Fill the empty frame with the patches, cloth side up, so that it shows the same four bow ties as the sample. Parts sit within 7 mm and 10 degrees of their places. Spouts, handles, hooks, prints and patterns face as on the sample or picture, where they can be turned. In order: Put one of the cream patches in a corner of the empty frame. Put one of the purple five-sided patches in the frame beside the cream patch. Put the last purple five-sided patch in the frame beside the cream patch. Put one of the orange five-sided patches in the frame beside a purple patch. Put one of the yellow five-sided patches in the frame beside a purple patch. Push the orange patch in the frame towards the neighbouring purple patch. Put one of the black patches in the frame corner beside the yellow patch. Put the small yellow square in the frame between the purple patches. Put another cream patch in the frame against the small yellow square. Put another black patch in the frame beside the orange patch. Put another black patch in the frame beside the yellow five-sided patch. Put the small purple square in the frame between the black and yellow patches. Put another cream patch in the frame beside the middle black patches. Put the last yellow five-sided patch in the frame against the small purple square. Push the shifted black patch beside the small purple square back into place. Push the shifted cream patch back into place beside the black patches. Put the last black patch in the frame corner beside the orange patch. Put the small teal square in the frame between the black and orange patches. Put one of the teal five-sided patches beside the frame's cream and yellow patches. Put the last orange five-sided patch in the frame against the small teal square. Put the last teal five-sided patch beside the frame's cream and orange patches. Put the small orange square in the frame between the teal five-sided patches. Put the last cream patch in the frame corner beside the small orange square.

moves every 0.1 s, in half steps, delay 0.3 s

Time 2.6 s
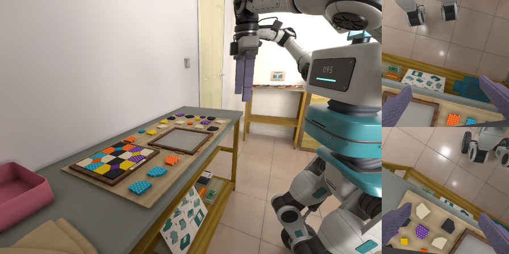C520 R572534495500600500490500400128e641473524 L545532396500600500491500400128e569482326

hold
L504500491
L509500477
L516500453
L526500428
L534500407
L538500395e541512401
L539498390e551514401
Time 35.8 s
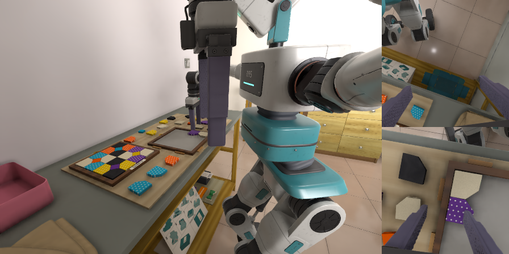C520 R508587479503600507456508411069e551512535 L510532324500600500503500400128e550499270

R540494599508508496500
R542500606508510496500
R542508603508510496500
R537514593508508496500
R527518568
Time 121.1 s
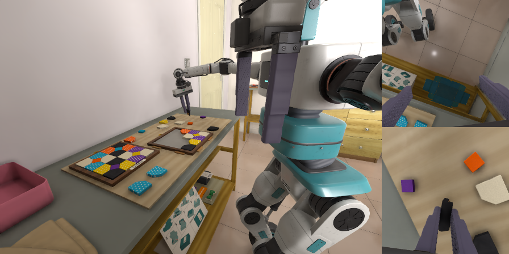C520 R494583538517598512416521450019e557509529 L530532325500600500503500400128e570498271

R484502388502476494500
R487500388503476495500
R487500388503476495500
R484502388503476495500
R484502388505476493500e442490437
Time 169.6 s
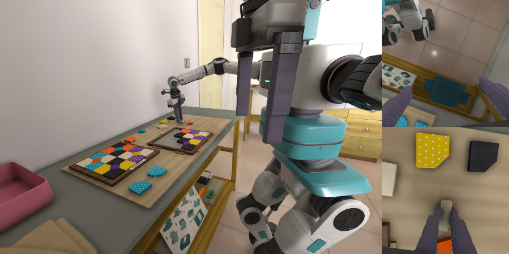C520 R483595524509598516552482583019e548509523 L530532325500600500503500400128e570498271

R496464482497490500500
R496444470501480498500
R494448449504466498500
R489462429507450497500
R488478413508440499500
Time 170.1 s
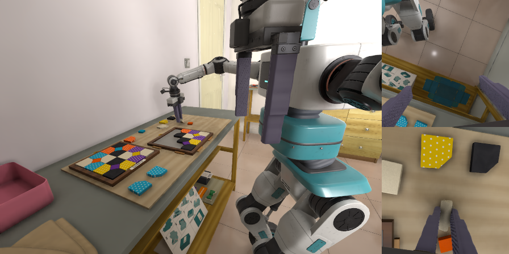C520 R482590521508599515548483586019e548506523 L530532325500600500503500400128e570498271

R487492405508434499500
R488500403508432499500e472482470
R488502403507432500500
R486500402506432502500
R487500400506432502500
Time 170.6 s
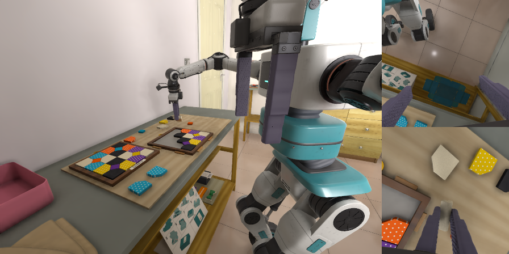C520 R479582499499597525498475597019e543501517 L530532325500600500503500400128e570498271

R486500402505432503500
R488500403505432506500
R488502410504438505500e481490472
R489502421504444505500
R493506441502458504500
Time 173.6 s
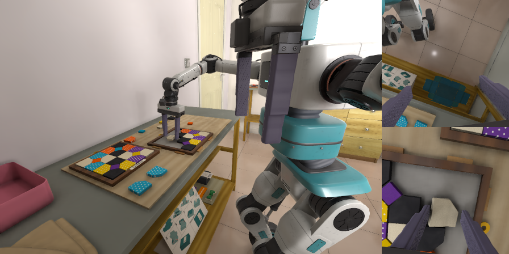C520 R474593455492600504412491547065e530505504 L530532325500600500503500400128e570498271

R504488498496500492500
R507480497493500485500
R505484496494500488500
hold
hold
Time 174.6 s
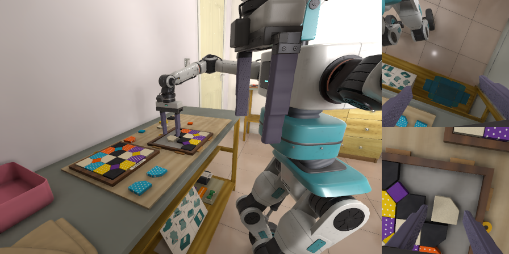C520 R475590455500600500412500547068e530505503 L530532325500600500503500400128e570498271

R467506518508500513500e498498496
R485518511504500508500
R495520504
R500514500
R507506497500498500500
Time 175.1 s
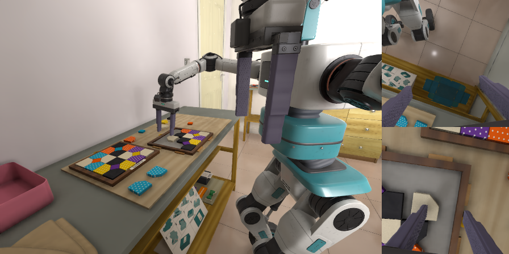C520 R466589460488599507413486547068e530504502 L530532325500600500503500400128e570498271

R513504495
R516504494500498500500
R519504494500496500500
R515504496
R511504498
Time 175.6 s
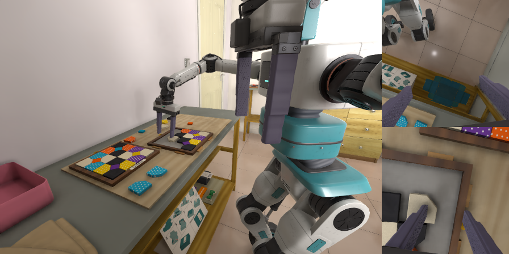C520 R467591460486599507412485546068e530504503 L530532325500600500503500400128e570498271

R506502499
R504498498500500497500
R505490496
R508484496498498496500
R517482493496500492500
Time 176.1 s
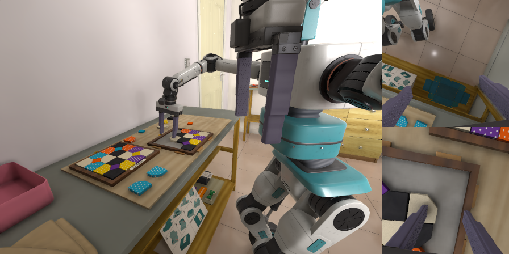C520 R470591459487599507412485544068e531504504 L530532325500600500503500400128e570498271

R521486491495500489500
R516494492496500492500
hold
R500500500
hold
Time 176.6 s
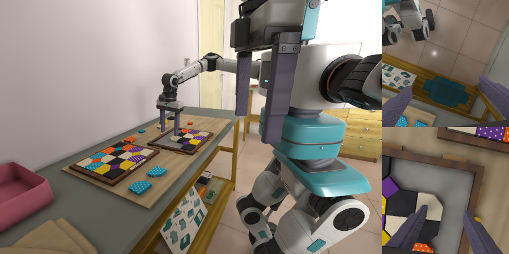C520 R474588457493600504411492544068e532503505 L530532325500600500503500400128e570498271

hold
hold
B502500504
B507500516
B514500532
B520501548
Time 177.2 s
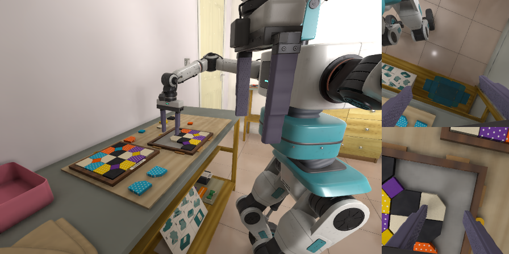C520 R473588456493600503411493544068e531503504 L530532325500600500503500400128e570498271

R498502496 L500500497 B525502559
B528502565
R500500497 B528501565
B526501561
L502500501 B522501552
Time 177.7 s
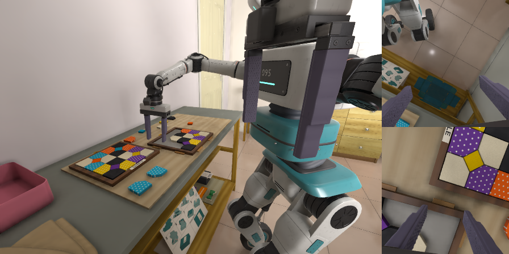C520 R454588429493600502404493527068e502503487 L535532310500600500521500402128e584498264

B517501539
R500498503 B510501523
L499500502
R501500506
R500500503
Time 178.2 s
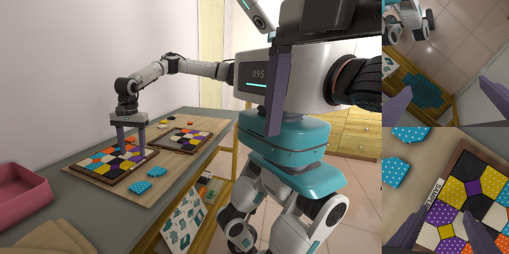C520 R441588400493600501401493509068e478503465 L541532297500600500538500408128e598498261

hold
hold
hold
hold
R501494516500502500478
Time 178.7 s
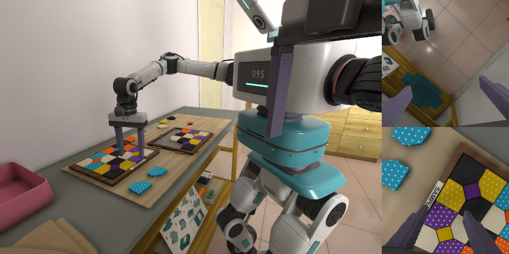C520 R441588401493600501401493510068e478503466 L541532297500600500538500407128e598498261

R503490534500502497500
R505488562500504497500
R507488583501508496500
R509488602499510494500
R511490613497508493500
R511492616500508493500
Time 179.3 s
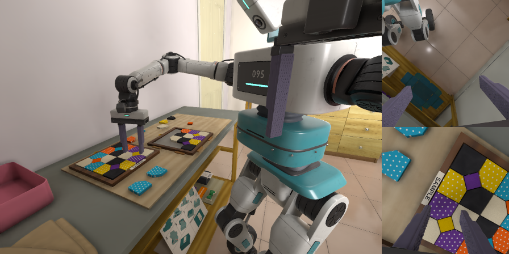C520 R442586411494600501401494512046e482503477 L541532297500600500538500407128e598498261

R511494616500510493500
R509494615500510493500e553512570
R511494616500510493500e553510560
R509498615500510493500
R509500615500510493500
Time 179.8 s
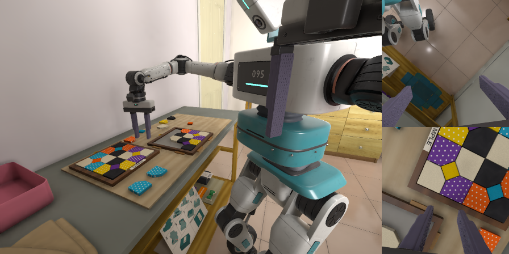C520 R445583444500600499402501522046e496506500 L541532297500600500538500407128e598498261

R511500616500510493500
R511502616499508494500
R509504615499508494500
R509506615500510493500
R511508616500510493500
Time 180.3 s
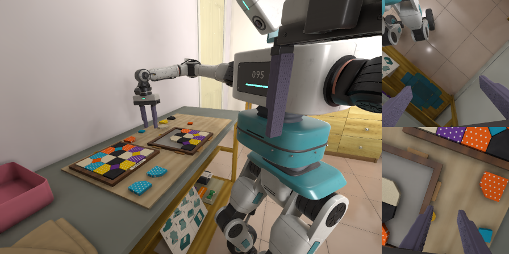C520 R448583473506600497405507530046e511513513 L541532297500600500538500408128e597499261

R509508615499510494500
R509510615499510494500
R511510613501510496500
R508512606501508496500
R507512593501506496500
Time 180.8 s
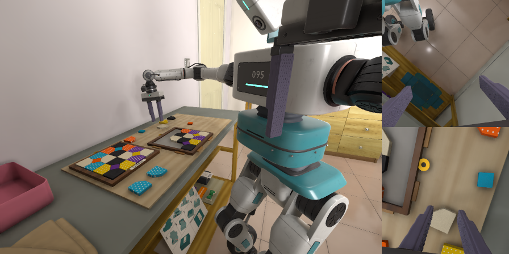C520 R451585505511599494409513538046e518517518 L541532297500600500538500407128e597499261

R503512568501506496500
R502512543501504498500
R499508522
hold
hold
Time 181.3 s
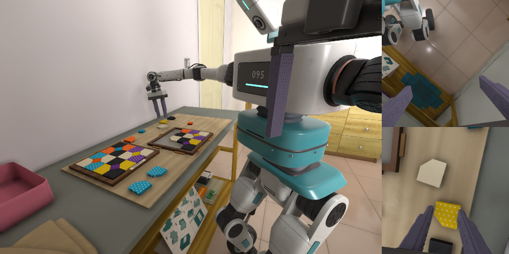C520 R453588529515598492412518545046e515517516 L541532297500600500538500407128e597499261

hold
R500508497
R500518497
R500524500
R500526500
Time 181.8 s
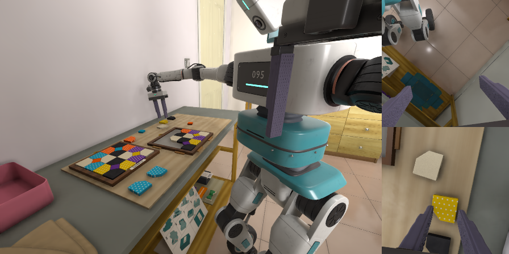C520 R453589531515599492412517545046e515517516 L541532297500600500538500407128e597499261

R500526500
R500520500
R500512500500498500500
R500508500
hold
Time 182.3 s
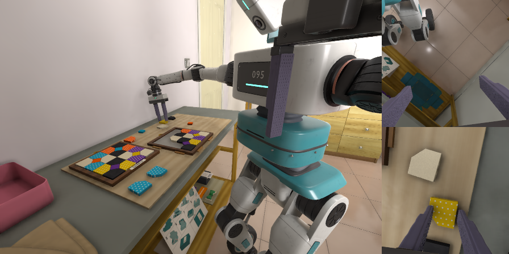C520 R453595530515599492412517545046e515517516 L541532297500600500538500407128e597499261

R500508500500500500467
hold
hold
hold
hold
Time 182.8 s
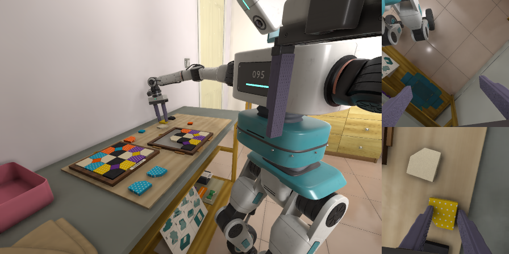C520 R454595530516598492412518544038e514517515 L541532297500600500538500407128e597499261

hold
R498506503500500503492
R498496503
R502478494
R507456480500500500500
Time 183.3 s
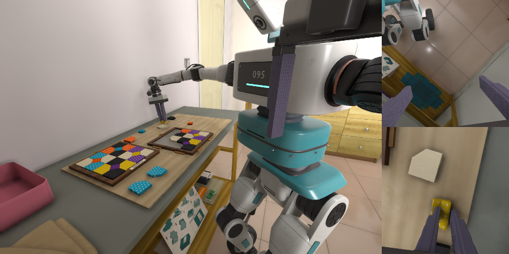C520 R453595530516598492412518544019e514517515 L541533297500600500538500407128e597499261

R516444457500500497500
R523454433498500496500
R530472413498502496500
R535488402497502493496
R538498395496500492509
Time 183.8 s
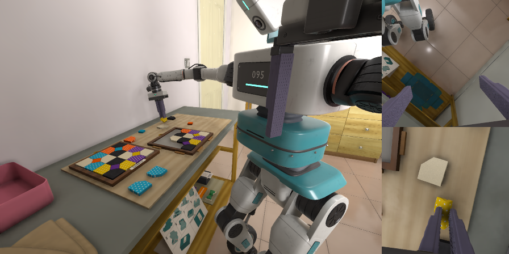C520 R456584521517598492412518544014e520518518 L541532297500600500538500408128e597499261

R537500392495500494500
R536500391495502494500
R537502392496502492500
R537502392493500493500
R537500392493500493500
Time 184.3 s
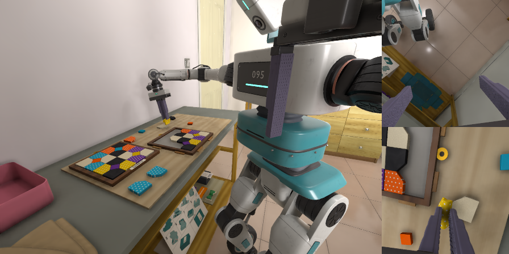C520 R465582496520597490413523544014e524519520 L541532297500600500538500407128e597498261

R536500391495502494500
R536502391496502492500
R536502391495502494500e461484479
R537500392495502494500e457474477 Le504496501
R536500398495500494500e455474473
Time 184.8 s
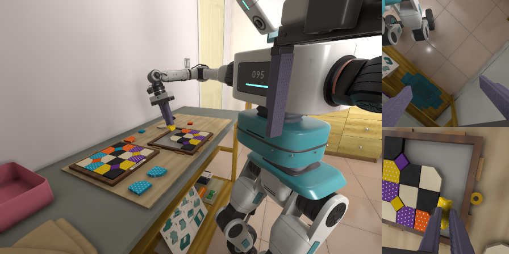C520 R475583467526596487415529544014e518517518 L541532297500600500538500407128e597498261

R532498403496500495500e451474465
R527504421496502495500e459478468
R518510447
R509510470
R504506488498500499500
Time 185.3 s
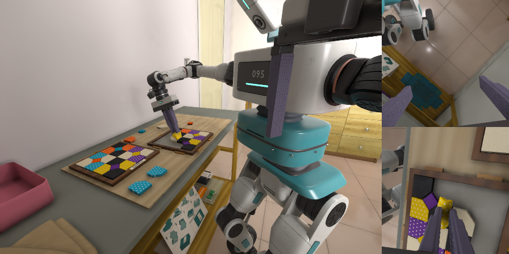C520 R484583440531594485417534544014e506511510 L541532297500600500538500408128e598498261

hold
hold
R497526505
R493548507500498503500
R489538509507498515500
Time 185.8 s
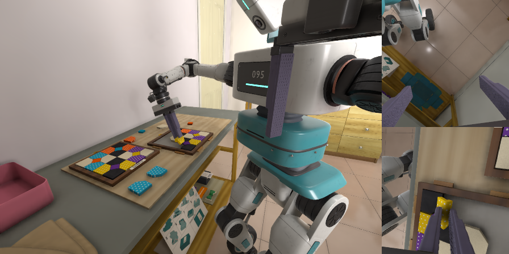C520 R486584434532593483418536544014e504510508 L541532297500600500538500407128e598498261

R487516508513500526500
R494508501517502532500
R500506493517500532500
R500504493511500520500
R501504496
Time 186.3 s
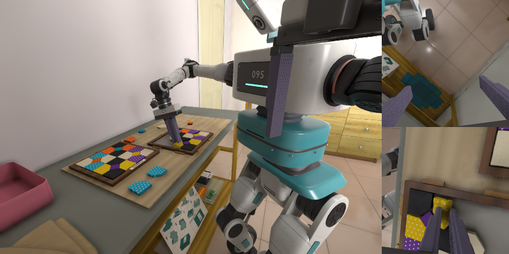C520 R484592436520598490414522545014e504511508 L541532297500600500538500407128e598498261

hold
R500504500498500499540
R500504500498500499540
R500504500500500500540
R500504500500500500540
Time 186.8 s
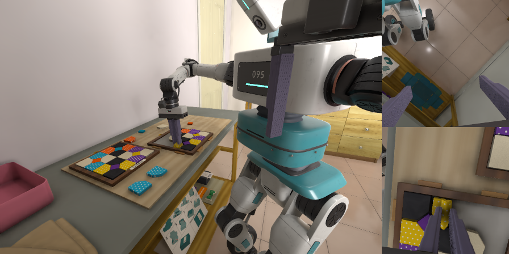C520 R484592435508600496412509546015e503510507 L541532297500600500538500407128e598498261

R500504500500500500540
R500500500500500500524
hold
hold
R500498500
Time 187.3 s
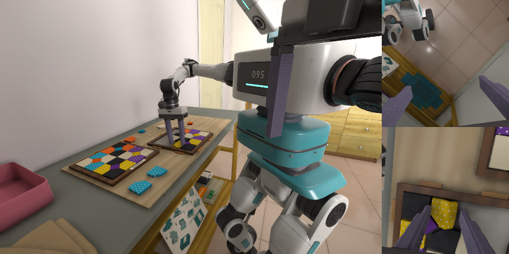C520 R484593435508600496412509546068e503510507 L541532297500600500538500408128e598498261

R496488502504500508500
R493478503508500516500
R496484502505500513500
hold
R499500502
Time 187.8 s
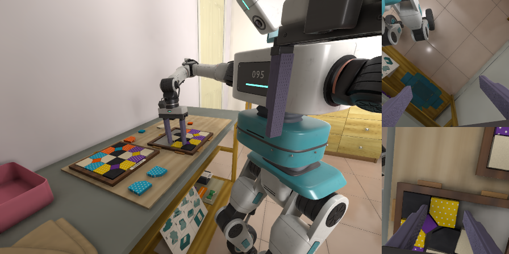C520 R483591435504600498411504546068e502509507 L541532297500600500538500407128e598498261

hold
R500498500501498498482
R502494501501490498500
R504490505500478500500
R508490513500462500500
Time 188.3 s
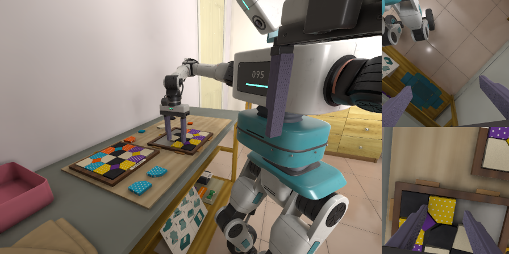C520 R483589435500600500411500546068e503509507 L541532297500600500538500407128e598498261

R509494519500446500500
R509496521500434500500
R511498523500426500500e524504517
R511498523501424498500e523504519
R511500523500424500500
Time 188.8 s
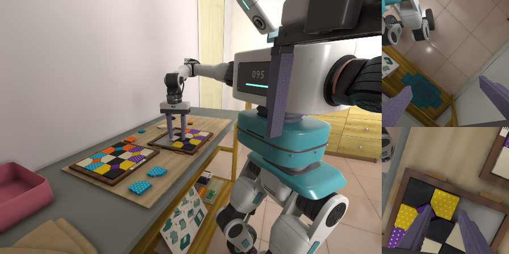C520 R485587438500600500401500513050e507511511 L541532297500600500538500407128e598498261

R513502524500424500500
R513502524501424498500
R509504521501428498500
R509504519500438500500
R507506515500454500500
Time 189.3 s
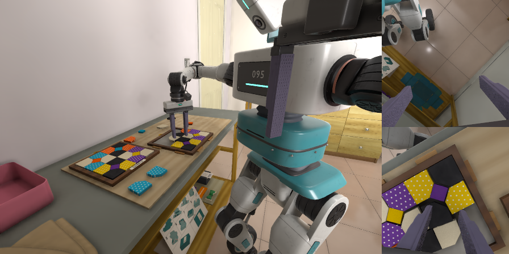C520 R488587445500600500421500439050e514515516 L541532297500600500538500408128e598498261

R505506511500470500500
R502504504500486500500
R500500500
hold
hold
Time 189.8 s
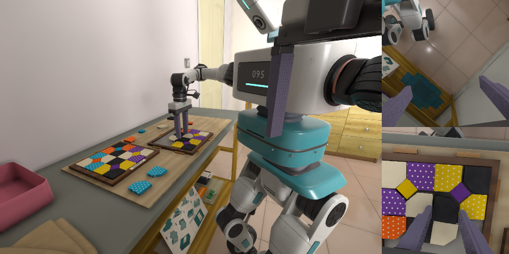C520 R490588449501600500449500414050e519518518 L541532297500600500538500407128e598498261

R511500520511500495500
R519502538520500489500
R518510537519500491500
R515518528513500492500
R510518514
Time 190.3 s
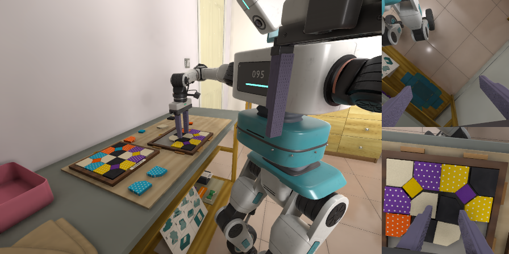C520 R492589454505599509450510414050e517517517 L541532297500600500538500407128e598498261

R502514504503500500500
R501508498502496501500
R504502498500490500500
R505504496498488499500
R505504496501488498500
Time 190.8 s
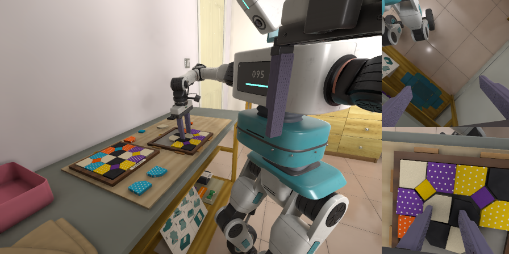C520 R494592456507599514452515414050e516517517 L541532297500600500538500407128e598498261

R507502497501488498500
hold
R503500500500496500500
R503496500
R500490497497500500500
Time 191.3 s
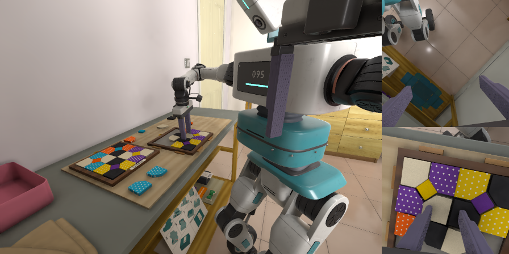C520 R495592456506599514459515410051e516517517 L541532297500600500538500407128e598498261

R496484492494500501500
R492482484493500503500
R489486477490500503500
R493492483493500503500
hold
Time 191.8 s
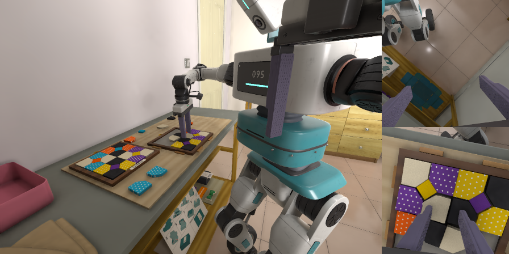C520 R494589454504599511460511409050e517517517 L541532297500600500538500408128e598498261

R498500499499500502500
hold
hold
R497498500500510500500
R494496501498522499500
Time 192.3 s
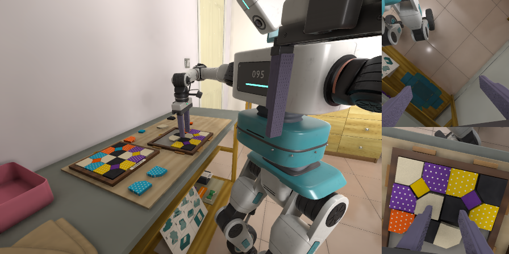C520 R493588452503600507460508409050e517517517 L541532297500600500538500407128e598498261

R489496502498538499500
R485496504499552502500
R479496505499564502500
R478498504498570503500
R478500504498572503500
